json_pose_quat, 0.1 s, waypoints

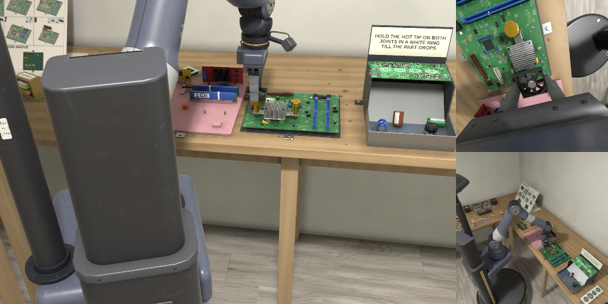R 407 -299 890, 0 1 -100, -94 33 1, 53. Base. Camera -712 -55 1469, 82 -12 -55, -17 -98 -3
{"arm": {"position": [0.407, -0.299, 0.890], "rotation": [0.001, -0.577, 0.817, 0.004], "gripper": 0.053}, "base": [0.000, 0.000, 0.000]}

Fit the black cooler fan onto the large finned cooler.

{"arm": {"position": [0.398, -0.342, 0.885], "rotation": [-0.002, -0.575, 0.818, 0.001], "gripper": 0.042}}
